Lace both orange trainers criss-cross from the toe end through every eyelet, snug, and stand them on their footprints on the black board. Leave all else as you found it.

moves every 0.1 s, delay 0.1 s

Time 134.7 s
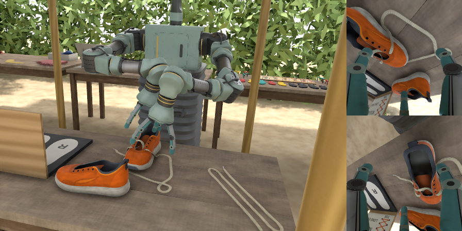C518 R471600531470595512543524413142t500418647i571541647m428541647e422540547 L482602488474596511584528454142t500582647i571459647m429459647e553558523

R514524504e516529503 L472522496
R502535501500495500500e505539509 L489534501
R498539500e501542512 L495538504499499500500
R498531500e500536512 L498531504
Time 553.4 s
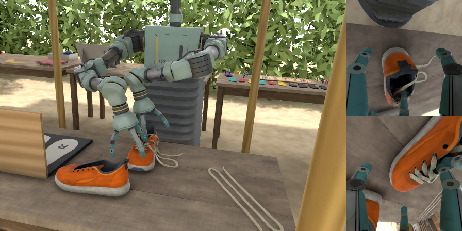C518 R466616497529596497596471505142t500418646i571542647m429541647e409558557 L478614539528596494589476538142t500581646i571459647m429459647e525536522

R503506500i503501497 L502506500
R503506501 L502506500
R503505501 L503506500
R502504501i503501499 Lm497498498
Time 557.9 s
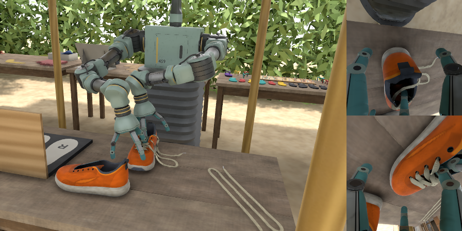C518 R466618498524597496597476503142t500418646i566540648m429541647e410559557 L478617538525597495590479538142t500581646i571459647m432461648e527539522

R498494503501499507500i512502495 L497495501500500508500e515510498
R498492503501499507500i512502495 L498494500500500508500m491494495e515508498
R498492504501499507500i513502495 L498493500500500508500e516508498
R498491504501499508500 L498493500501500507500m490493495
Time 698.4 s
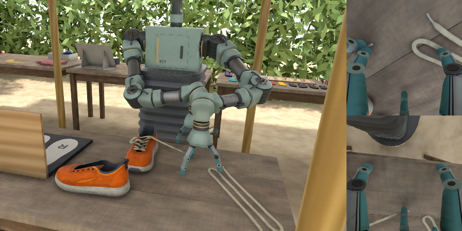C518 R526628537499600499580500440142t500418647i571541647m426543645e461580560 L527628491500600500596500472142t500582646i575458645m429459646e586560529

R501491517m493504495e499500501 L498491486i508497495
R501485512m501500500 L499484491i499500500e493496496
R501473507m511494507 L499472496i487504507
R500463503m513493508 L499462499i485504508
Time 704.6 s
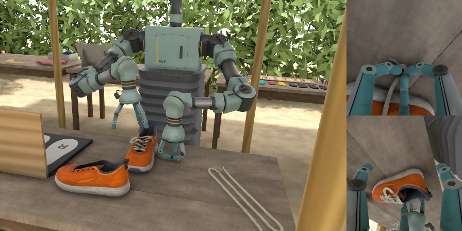C518 R460605538511599490594492533142t500418647i571541647m429541647e397574575 L503633514500600500574500432014t500515632i513493633m488493633e572568529

hold
hold
Lt500496500i496502500m504502500
Lt500495500
Lt500495500i495502500m504502500
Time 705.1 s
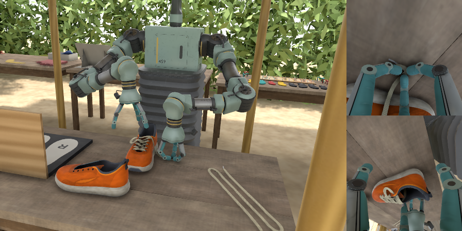C518 R460605538511599490594492533142t500418647i571541647m429541647e397574575 L503634514500600500574500432010t500513632i512494633m489494633e572569530

Lt500495500i495502500m504502500
Lt500496500i495502500m504502500
L500500501t500495500i495503500m504503500
Lt500495500i495503500m504503500
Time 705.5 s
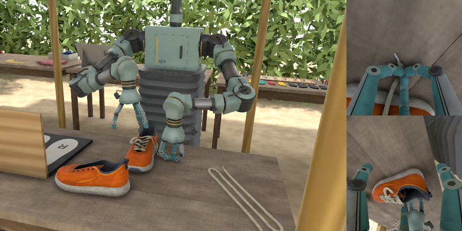C518 R460605538511599490594492533142t500418647i571541647m429541647e397574575 L503634514500600500574500432000t500508633i507496633m493496633e572569530

Lt500494499i495503499m502502499
L501500502t500497498i497502498
Lt500495496i494504495m505503496
L500500502t500493495i492505493m507505495
Lm507505495
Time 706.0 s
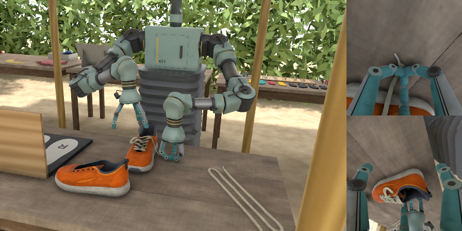C518 R460605538511599490594492533142t500418647i571541647m429541647e397574575 L503634514500600500574500432000t500507634i506496635m494496633e572569529

hold
hold
L500486501500496500500
L501471500500493500500
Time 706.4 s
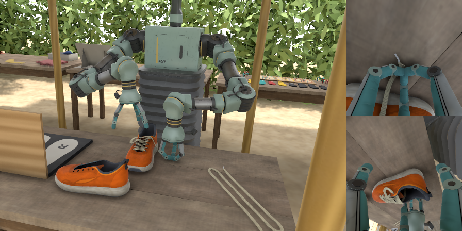C518 R460605538511599490594492533142t500418647i571541647m429541647e397574575 L503634514500600500574500432000t500507634i506496635m494496633e572569529

L501453496500491500500
L502442493500490500500
L502435490500490500500
L502431488500490500500
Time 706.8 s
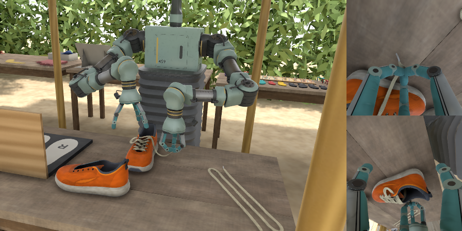C518 R460605538511599490594492533142t500418647i571541647m429541647e397574575 L503622513500600500579500439000t500507634i505496635m494496633e573560525

L502429488500490500500
L502428488500490499500e499448488
L502428488500490499500e499448491
R500501501 L502429488500490500500
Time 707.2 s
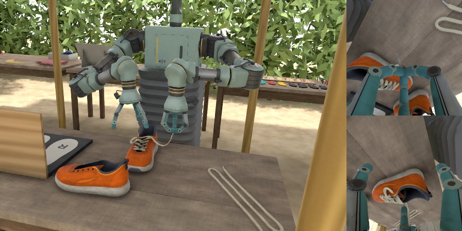C518 R460605538511599490594492533142t500418647i571541647m429541647e397574575 L504598508500600500586500449000t500507634i506496635m494496633e574542520

R500513501 L502434489500490500500
R500527501 L502443491501490500500
R501532501 L502459494501490500500
R500529501 L502474497500490500500
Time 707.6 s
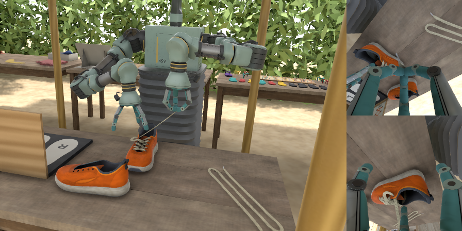C518 R460608538511599490594492533142t500418647i571541647m429541647e398577577 L505576504500600500592500460000t500507634i505496635m494496633e573524518

R500524501e512526517 L502485499500490500500
R500522501 L502491499500490500500
R501522501 L502493500500490500500
R500521501 L502494500500490500500
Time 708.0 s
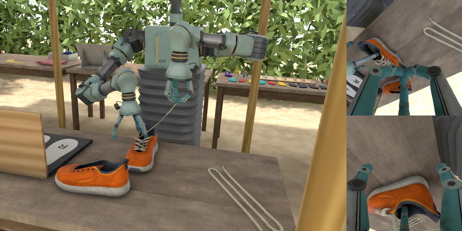C518 R460618538512599490594492533142t500418647i571541647m429541647e401586583 L505569503500600500596500471000t500507634i506496635m494496633e573518519

R500517501 L502493500500490500500
R500512501 L502493500500490500500
L502494501500490500500
R501503501 L502494501500490500500
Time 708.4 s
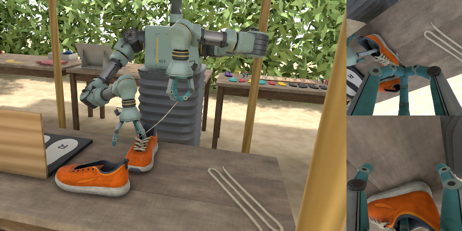C518 R460624538512599490594492533142t500418647i571541647m429542647e404591588 L506567502500600500598500482000t500507634i506496635m494496633e574515519

R500501501 L502494501500490500500
R500501501m501498500 L502493500500490500500
R500501501500500500500 L502493500500490500500
R500502501 L501493500500491500500
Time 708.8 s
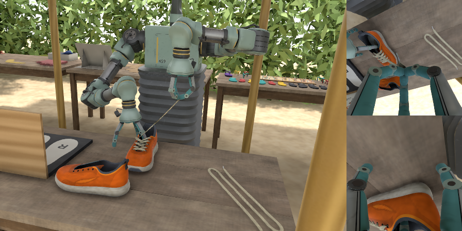C518 R460625538512599490594492533142t500418647i571541647m428542646e405592589 L506566502500600500600500494000t500507634i506496635m494496633e575513520

L501495501500493500500
R500502501m502498501
hold
R500502501
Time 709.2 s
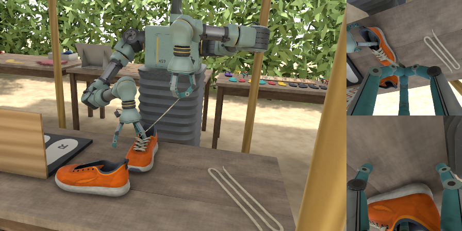C518 R460626538512599489594492533142t500418647i571541647m428542646e405593589 L507564502500600500600500503000t500507634i506496635m494496633e575511520

R500502501m503497502
hold
hold
Rm504497502 L500498501
